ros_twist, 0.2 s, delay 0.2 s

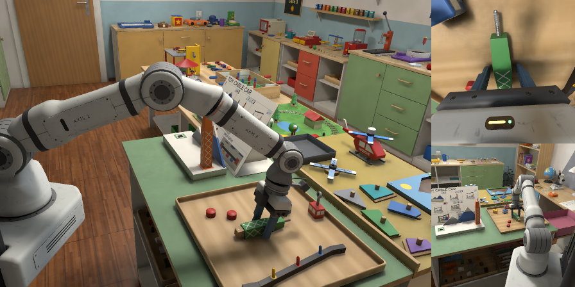R 222 -617 22, -13 21 -97, -84 -54 0, 56. Base. Camera -596 -619 668, 89 15 -43, 19 -98 4

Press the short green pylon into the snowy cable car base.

twist: {linear: {x: 0.000, y: 0.000, z: 0.004}, angular: {x: 0.00, y: 0.00, z: 0.00}}
gripper: {position: 0.014}
cmd_vel: {linear: {x: 0.000, y: 0.000}, angular: {z: 0.00}}
